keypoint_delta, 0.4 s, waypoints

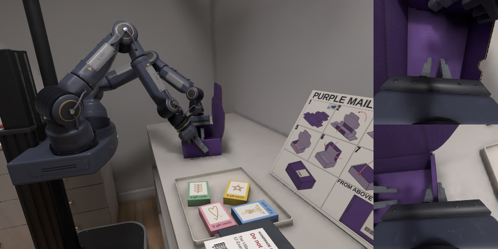R 45 351 850, 59 81 2, 3 0 -100, 9. L 29 367 976, 1 95 -32, -100 0 -5, 20. Base. Camera 387, -2 28 96, 100 8 0

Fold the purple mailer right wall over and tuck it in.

R498513500500501505501501496 L498495499502500501502499501 B500500500
